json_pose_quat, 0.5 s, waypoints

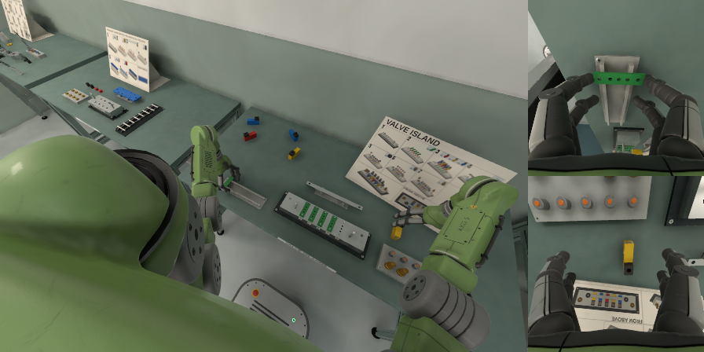R 567 -302 101, 0 0 -100, 0 100 0, 126, tips 18 -74 147, 18 74 147, -18 74 147, -18 -74 147. L 419 412 29, -2 -31 -95, 100 0 -2, 67, tips 18 45 147, 18 -38 146, -18 -34 146, -18 34 146. Base. Camera 95 38 762, 49 30 -82, 52 -86 0
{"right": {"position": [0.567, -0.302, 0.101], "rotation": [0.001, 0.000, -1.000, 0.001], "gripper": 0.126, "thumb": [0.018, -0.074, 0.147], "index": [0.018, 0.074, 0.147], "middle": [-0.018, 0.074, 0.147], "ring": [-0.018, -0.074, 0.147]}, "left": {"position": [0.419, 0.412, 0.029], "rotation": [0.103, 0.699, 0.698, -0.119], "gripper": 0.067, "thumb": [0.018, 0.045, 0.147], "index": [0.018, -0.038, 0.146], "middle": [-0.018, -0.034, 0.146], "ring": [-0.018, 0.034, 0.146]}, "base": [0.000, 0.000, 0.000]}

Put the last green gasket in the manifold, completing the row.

{"left": {"position": [0.434, 0.245, 0.092], "gripper": 0.053, "thumb": [0.018, 0.043, 0.147], "index": [0.018, -0.036, 0.147]}}
